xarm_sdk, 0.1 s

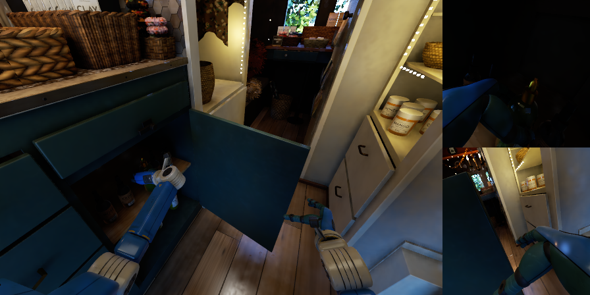R 512 -216 591, 69 49 -53, 58 -82 0, 96, tips 15 -12 123, 21 106 124, 4 106 125. L 677 410 541, 75 42 -51, 49 -87 -1, 56, tips 16 -7 124, 21 -77 126, 5 -78 126. Base. Head 6 36. Camera 139 8 1095, 81 8 -58, 10 -99 0
right.set_servo_cartesian([511.9, -216.2, 590.5, -179.6, -58.0, 34.8])
right.set_gripper_position(850)
right.move_thumb(15.0, -12.0, 123.1)
right.move_index(21.2, 105.6, 124.2)
right.move_middle(4.0, 106.3, 125.3)
left.set_servo_cartesian([677.1, 410.3, 541.0, -179.3, -59.2, 28.7])
left.set_gripper_position(494)
left.move_thumb(16.3, -6.7, 124.3)
left.move_index(21.2, -76.9, 126.2)
left.move_middle(4.6, -77.9, 125.6)
base.move(0.0, 0.0, 0.0)
head.move(5.8, 35.5)

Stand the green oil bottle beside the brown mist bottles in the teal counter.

right.set_servo_cartesian([512.0, -215.9, 590.6, -179.6, -57.9, 34.8])
left.set_servo_cartesian([676.8, 411.5, 539.3, -179.4, -59.0, 28.9])
left.set_gripper_position(599)
left.move_thumb(15.3, -0.7, 123.3)
left.move_index(21.2, -88.9, 125.2)
left.move_middle(4.6, -88.9, 124.5)
base.move(-0.1, 0.1, 0.0)
